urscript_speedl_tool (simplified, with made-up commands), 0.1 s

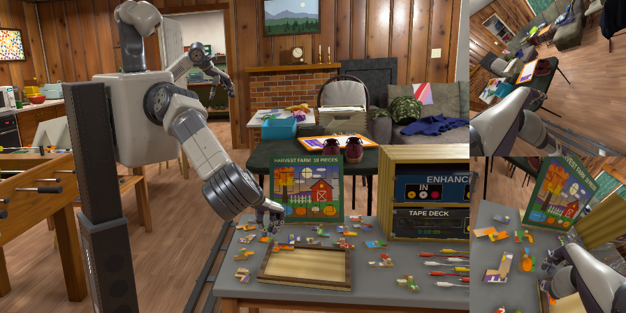R 78 552 1157, 1 100 1, 77 -2 63, 17, tips 15 31 125, 24 63 126, 6 63 125, -10 41 64, -21 39 59. L -64 164 1740, 0 100 0, -82 0 -57, 96, tips 15 12 123, 21 -106 124, 4 -106 125, -13 -107 122, -28 -104 102. Base. Camera 611, -1 25 97, 100 6 0

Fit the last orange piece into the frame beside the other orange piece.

right: speedl(in_tool([0.164, 0.058, 0.003, 0.00, 0.03, -0.68]), a=5)
right: rq_move(208)
right: set_thumb([0.000, 0.000, 0.000])
right: set_index([0.000, 0.000, 0.000])
right: set_middle([0.000, 0.000, 0.000])
right: set_ring([0.001, -0.011, 0.001])
right: set_little([0.000, 0.000, 0.000])
left: speedl(in_tool([0.000, 0.000, 0.000, 0.00, 0.00, 0.00]), a=5)
left: rq_move(0)
left: set_thumb([0.000, 0.000, 0.000])
left: set_index([0.000, 0.000, 0.000])
left: set_middle([0.000, 0.000, 0.000])
left: set_ring([0.000, 0.000, 0.000])
left: set_little([0.000, 0.000, 0.000])
set_base([0.000, 0.000, 0.00])
